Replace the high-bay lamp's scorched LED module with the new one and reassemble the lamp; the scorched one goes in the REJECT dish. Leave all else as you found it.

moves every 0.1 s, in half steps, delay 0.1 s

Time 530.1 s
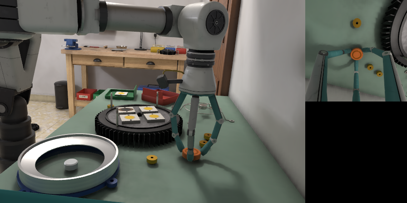C516 R525570380500600500527500596042t500474698i525515700m476515699e434495362

Rt500493501i505503500m495502500
Ri504502500
R496494503t500497501
R496480503
R496462503
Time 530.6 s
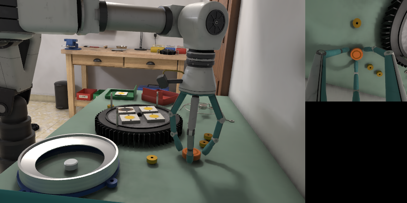C516 R525569380500600500527500596055t500467699i530518700m471517699e434495362

R498436502500510500500
R497414505500522500500t500497500i502501500m497502500e501468508
R487392519500538500500t500494500i505502500m495503500e499454508
R470382536500550500500e486450501
R445400565500558500500e476458490
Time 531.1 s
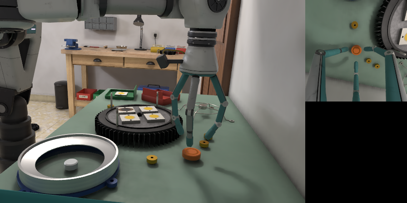C516 R524552382500600500543500590065t500461699i534519700m467519699e433487362

R422430587500558500500e468472481
R407464604500556502500e467484477
R403484613500552502500e470490481
R399494616500550502500e470492483
R399498618502550500500e477488488
